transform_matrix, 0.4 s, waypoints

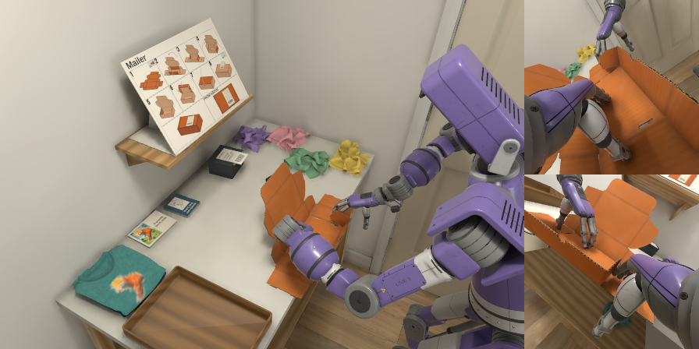R 415 -118 797, 16 18 -97, 94 27 20, 96, tips 15 -13 123, 20 105 124, 4 106 125, -13 107 122. L 502 89 795, 2 -3 -100, -5 100 -3, 96, tips 16 11 122, 21 -106 124, 4 -106 126, -12 -107 122. Base. Camera 143 932 1875, 41 -65 -64, -85 -53 1
right matrix: -0.302 0.940 0.157 0.415 0.945 0.274 0.180 -0.118 0.127 0.202 -0.971 0.797; gripper: 0.096; thumb: 0.015 -0.013 0.123; index: 0.020 0.105 0.124; middle: 0.004 0.106 0.125; ring: -0.013 0.107 0.122
left matrix: -0.999 -0.046 0.015 0.502 -0.046 0.998 -0.032 0.089 -0.014 -0.033 -0.999 0.795; gripper: 0.096; thumb: 0.016 0.011 0.122; index: 0.021 -0.106 0.124; middle: 0.004 -0.106 0.126; ring: -0.012 -0.107 0.122
base: 0.000 0.000 0.000

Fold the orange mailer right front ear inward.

right matrix: -0.349 0.935 -0.062 0.400 0.915 0.354 0.193 -0.076 0.202 0.011 -0.979 0.815; index: 0.021 0.107 0.124; middle: 0.004 0.106 0.126; ring: -0.013 0.106 0.122
left matrix: -0.999 -0.050 0.000 0.499 -0.050 0.999 -0.017 0.091 0.001 -0.017 -1.000 0.785; gripper: 0.087; thumb: 0.019 0.008 0.123; middle: 0.004 -0.096 0.127
